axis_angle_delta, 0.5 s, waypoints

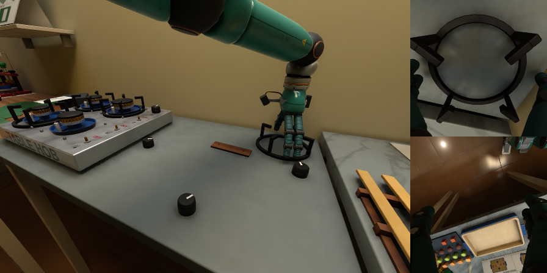R 238 -435 274, 0 0 -100, 0 100 0, 126, tips 0 -75 146, 12 74 147, -12 74 147. L 634 204 22, -2 0 -100, 82 57 -2, 126, tips 0 89 137, 12 -87 138, -12 -87 138. Base. Head 45 26. Camera 173 65 240, 63 64 -44, 71 -71 0

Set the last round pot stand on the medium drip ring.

right position: 0.0 0.0 0.0
left position: 0.0 0.0 -1.1; rotation: 0.64 -0.77 -0.01 0.1; thumb: 0.0 0.0 0.0; index: 0.0 -0.1 0.0; middle: 0.0 0.0 0.0
head: -0.1 0.0
